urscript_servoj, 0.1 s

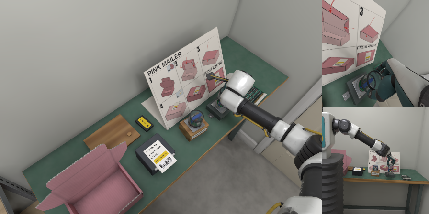R joints -10 63 87 27 -63 72, 373 -657 954, 0 0 -100, 46 -89 0, 35, tips 14 13 124, 15 80 125, 6 45 63, -10 43 56, -22 41 51. Torso joints 450. Base. Camera 163 -41 1738, 38 -39 -84, -70 -71 1
servoj([-0.1698, 1.0953, 1.5197, 0.4752, -1.1068, 1.2618])
rq_move(163)
set_thumb([0.014, 0.013, 0.124])
set_index([0.015, 0.080, 0.125])
set_middle([0.006, 0.045, 0.063])
set_ring([-0.010, 0.043, 0.056])
set_little([-0.022, 0.041, 0.051])
set_torso([0.450])
set_base([0.000, 0.000, 0.0000])

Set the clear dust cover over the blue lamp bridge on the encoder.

servoj([-0.1510, 1.0610, 1.4979, 0.4489, -1.1018, 1.2403])
rq_move(203)
set_thumb([0.015, 0.028, 0.122])
set_index([0.017, 0.064, 0.123])
set_ring([-0.010, 0.043, 0.055])
set_little([-0.021, 0.041, 0.052])
